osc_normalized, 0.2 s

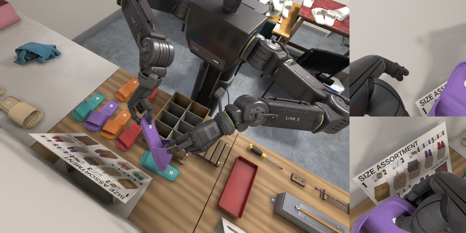R 582 83 1204, 15 64 -75, 61 -66 -44, 7, tips 13 30 104, 19 51 105, 5 50 104, -9 35 47, -18 35 42. L 567 199 1226, 37 -45 -81, -90 3 -43, 81, tips 13 10 103, 20 -89 105, 6 -89 105, -8 -34 55, -18 -32 50. Base. Camera 759 282 1690, -44 -26 -86, -65 75 11

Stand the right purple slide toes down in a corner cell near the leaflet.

[-0.077, -0.025, -0.020, -0.118, -0.042, 0.186, 1.00, 0.000, 0.000, 0.000, 0.000, 0.000, 0.000, 0.000, 0.000, 0.000, 0.000, 0.000, 0.000, 0.000, 0.000, 0.000, 0.000, 0.000, 0.000, 0.000, 0.000, 0.000, -1.00, 0.000, 0.000, 0.000, 0.000, 0.000, 0.000, 0.000, 0.000, 0.000, 0.000, 0.000, 0.000, 0.000, 0.000, 0.000, 0.000, 0.000, 0.000]
